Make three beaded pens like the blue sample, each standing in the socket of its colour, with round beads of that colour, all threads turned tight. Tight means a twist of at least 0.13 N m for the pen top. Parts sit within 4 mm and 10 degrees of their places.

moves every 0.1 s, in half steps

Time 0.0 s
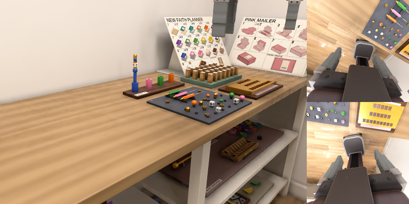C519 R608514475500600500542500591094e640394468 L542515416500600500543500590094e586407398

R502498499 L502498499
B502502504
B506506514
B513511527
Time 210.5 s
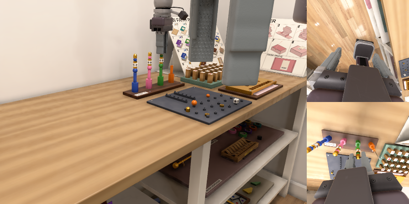C519 R508543513501600499531501595022e548440479 L517515317500600499485501599094e568412326

R501496499500390503500
R501498499501390501500
R504498498500390500500
R503498497500390500500
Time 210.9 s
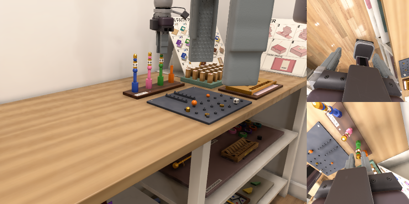C519 R508543513501600499451501587022e548440479 L517515317500600499485501599094e568412326

R501496499500392503500
R501496499499390501500
R503498500500390500500
R503498500501390501500
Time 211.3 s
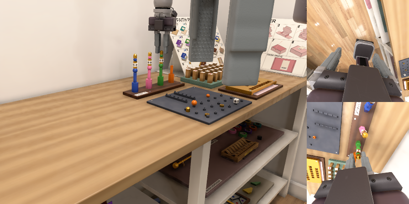C519 R508543514501600499403501523022e548440479 L517515317500600499485501599094e568412326

R503498497500390503500
R503496497499392501500
R501496499500396500500
R501498499501434501500
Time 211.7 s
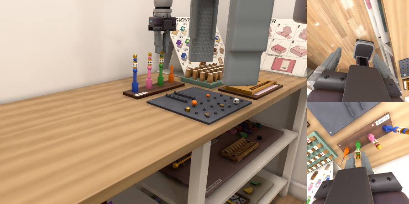C519 R508543514501600500414500449022e548440479 L517515317500600499485501599094e568412326

hold
R504496498500498500500
R503496500
hold
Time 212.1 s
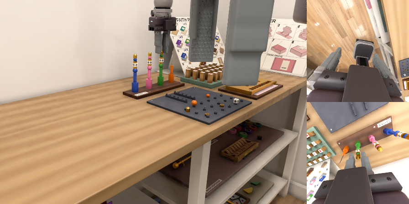C519 R508543514501600500416500446022e548440479 L517515317500600499485501599094e568412326

R501498499500500500478
hold
hold
hold
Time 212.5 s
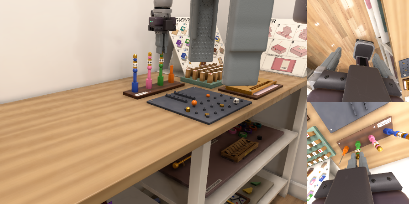C519 R508543514501600500416500446012e548440479 L517515317500600499485501599094e568412326

R503498497500508500500
R503498497500542500500
R503498497500578500500
R503498497500594500500
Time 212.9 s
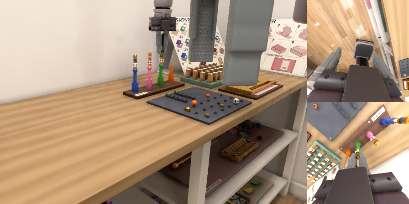C519 R508543513500600500402500483012e548440479 L517515317500600499485501599094e568412326

R503498497500598500500
R501498499500600500500
R503498500500598500500
R504498498501598499500
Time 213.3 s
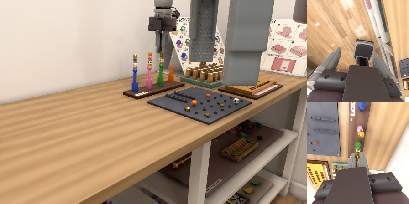C519 R508543514500600499411500545012e548440479 L517515317500600499485501599094e568412326

R503498497501598499500
R503498497500598500500
R503498497500600500500
R504498498499600499500
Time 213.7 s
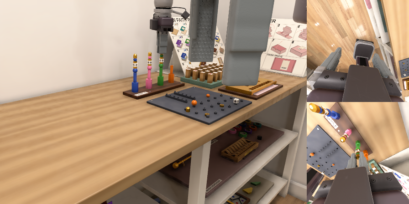C519 R508543513500600500474500597012e548440478 L517515317500600499485501599094e568412326

R503498497499598499500
R503498497500600500500
R503498497500592500500
R503498497500556500500
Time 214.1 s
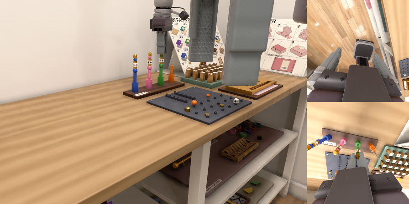C519 R508543513500600500541500591012e548440479 L517515317500600499485501599094e568412326

R501498499500520500500
hold
hold
R508498494503500506500
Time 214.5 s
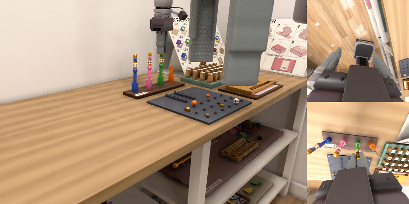C519 R508543513500600500544500590011e548440479 L517515317500600499485501599094e568412326

R514498491505506510500
R514498491502538507500
R511496494497574503500
R508496494494592500500
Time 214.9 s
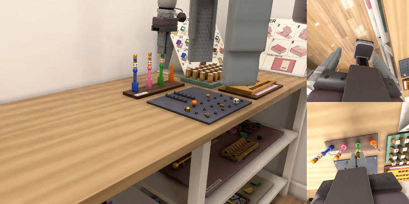C519 R509543513495600503573502568012e550436478 L517515317500600499485501599094e568412326

R508496494494596500500
R508496494496596502500
R508496494496596502500
R507496495494596500500
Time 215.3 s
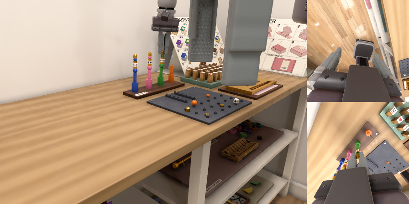C519 R509543513495600503600505504012e550436478 L517515317500600499485501599094e568412326

R507498495493594502500
R507498495494596503500
R510498495496596502500
R510498495494596500500
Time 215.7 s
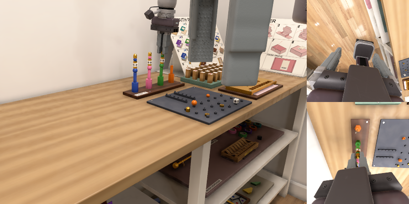C519 R509543513495600503579506439012e550436478 L517515317500600499485501599094e568412326

R508498497494590500500
R503498500494558495500
R499498501494520489500
R499498501
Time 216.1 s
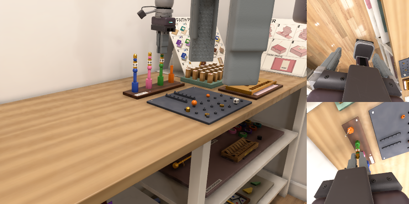C519 R508543513499600500554500416012e548439478 L517515317500600499485501599094e568412326

hold
hold
hold
R503498500500486500500
R503498500500472500500
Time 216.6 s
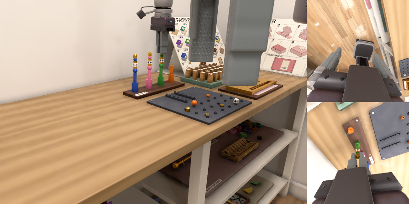C519 R508543513500600500555500417011e548440478 L517515317500600499485501599094e568412326

R501498499500466500500
R501498499500466500510
R501498499500478500500
hold
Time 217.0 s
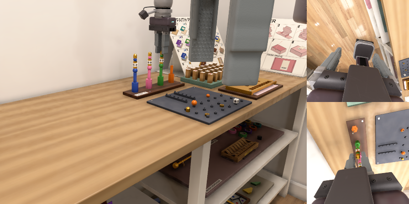C519 R508543513500600500574500433021e548440479 L517515317500600499485501599094e568412326

R501496499
hold
hold
hold
R501480499
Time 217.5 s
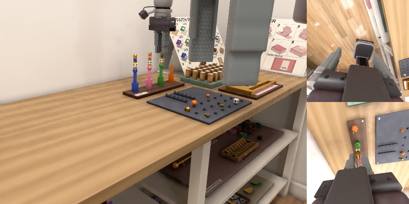C519 R508543513500600499574499433021e548440479 L517515317500600499485501599094e568412326

R505464494
R527466473
R547482451500498500503
R548504438500486500500
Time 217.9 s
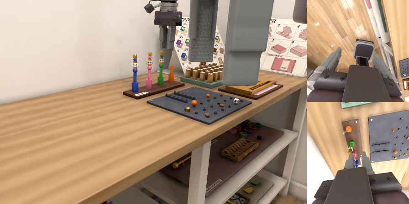C519 R514538507500600500575500434024e551431476 L517515317500600499485501599094e568412326

R539522433500472500500
R531534431500466500500
R526538432499464499500
R526540432499462499500
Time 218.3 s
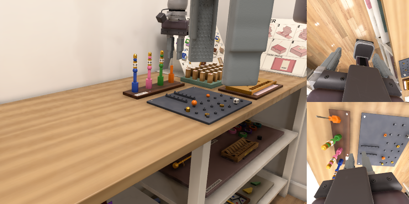C519 R519544494500600500588500453024e550429470 L517515317500600499485501599094e568412327

R528540431500462500500
R526538429500464500500
R525536431499464501500
R526538432499464501500
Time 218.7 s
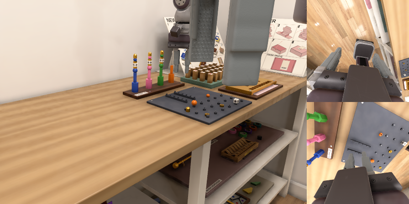C519 R525554477500600500598500483024e548431465 L517515317500600499485501599094e568412327

R526538432500464500500
R525538434500464500500
R526538432500462500500
R525536436499466501500e488528465
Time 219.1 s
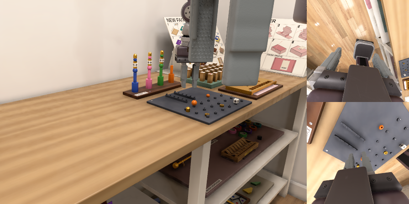C519 R531563463500600500599500510024e544436458 L517515317500600499485501599094e568412327

R522532439499468501500e493530464 Le504506501
R518524454500476500500e497522470 Le500502500
R511514473500484500500e503516479 Le497496500
R506506487
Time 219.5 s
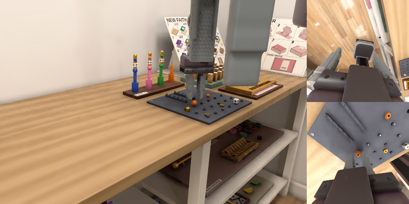C519 R534568455500600500597500526024e543441452 L517515317500600499485501599094e569412327

hold
hold
R501500499
hold
R503504500
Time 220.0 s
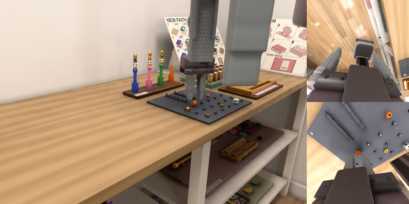C519 R534569454500600500597500526024e543442451 L517515317500600499485501599094e568412327

R503514500
R501520501e504524501 Le499498499
R501522501
R503516500
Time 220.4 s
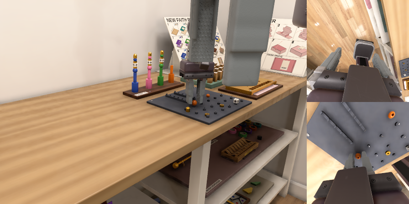C519 R534573455500600500597500526024e543446451 L517515317500600499485501599094e568412327

hold
hold
hold
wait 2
R499500501
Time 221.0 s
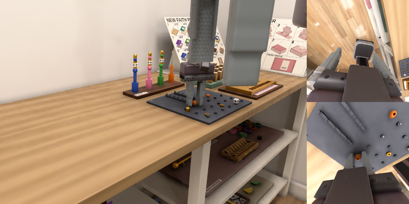C519 R534574454500600500597500526024e543447451 L517515317500600499485501599094e568412327

hold
hold
hold
R503498500500500500489
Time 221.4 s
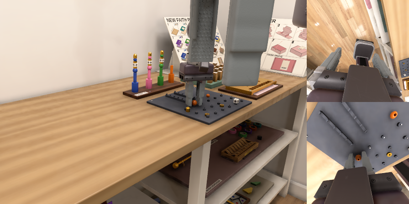C519 R534574455500600500597500526024e543447452 L517515317500600499485501599094e568412327

hold
hold
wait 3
R501480499
R502460504e500462503 Le500500500
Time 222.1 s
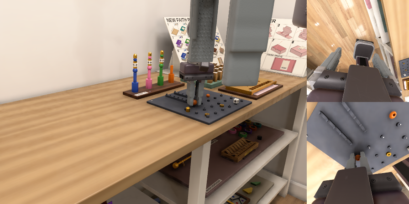C519 R534572455500600500597500526016e543446452 L517515317500600499485501599094e568412327

R501444523e497446521 Le500502500
R497436545
R494444570
R492454590
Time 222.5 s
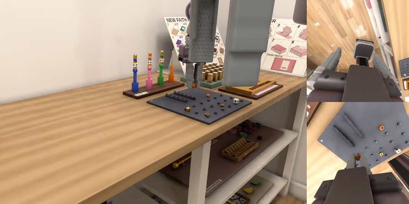C519 R533560464500600500597500526016e546434458 L517515317500600500485500599094e568412327

R491458600
R494460599
R492460598
R491460600
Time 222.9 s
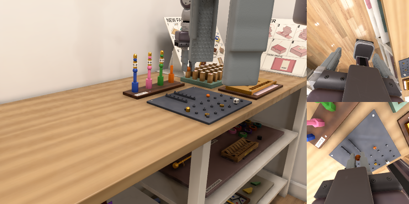C519 R530552485500600499597500526016e552430469 L517515317500600499485501599094e568412327

R491460600
R491460600
R489460598
R486462596
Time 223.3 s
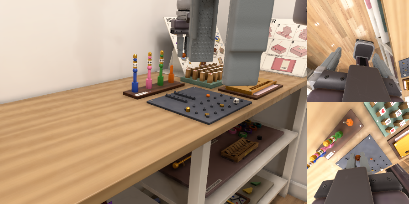C519 R528543507500600499596500526016e557429478 L517515317500600499485501599094e568412327

R473466589
R463472577
R463480556
R473488532
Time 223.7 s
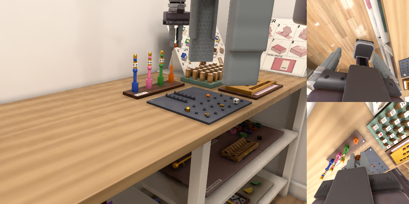C519 R521538524501600499597500526016e556436484 L517515317500600499485501599094e568412326

R485492513
hold
hold
hold
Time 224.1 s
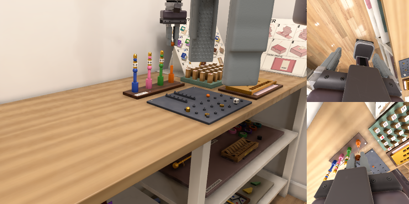C519 R519537526500600500597500526016e555437484 L517515317500600499485501599094e568412326

R504510498
R506520497
R504520498
R504516498
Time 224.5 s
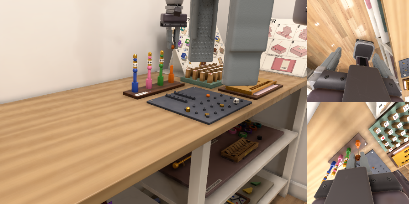C519 R519540526500600500597500526016e555439485 L517515317500600499485501599094e568412326

R504520498
R503526497
R501540499
R501554499
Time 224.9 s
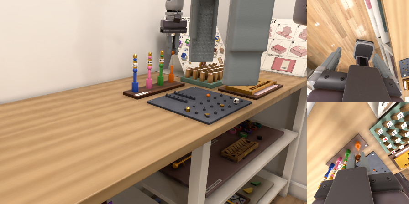C519 R519547526500600500597500526016e554444486 L517515317500600499485501599094e568412326

R501552499
R501538499
R504518498
hold
